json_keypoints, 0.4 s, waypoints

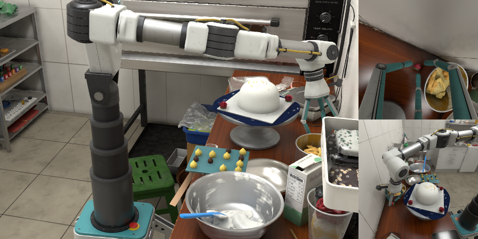R 768 -55 854, 26 -18 -95, -23 -97 12, 38, tips 0 -26 200, 22 13 200, -22 13 200. Base. Camera 475 -1476 1628, -12 88 -46, 99 13 -1
{"arm": {"points": [737.2, -33.8, 968.1, 774.9, -26.8, 850.7, 761.6, -83.2, 857.6], "thumb": [0.0, -25.5, 199.7], "index": [22.3, 12.6, 200.0], "middle": [-22.0, 13.0, 199.9]}, "base": [0.0, 0.0, 0.000]}

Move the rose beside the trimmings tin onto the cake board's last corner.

{"arm": {"points": [737.0, -33.0, 931.4, 774.7, -26.8, 814.0, 761.6, -82.9, 821.2], "thumb": [0.0, -25.0, 199.6], "index": [22.4, 12.7, 200.0], "middle": [-22.1, 12.7, 199.8]}, "base": [0.1, -0.1, 0.000]}
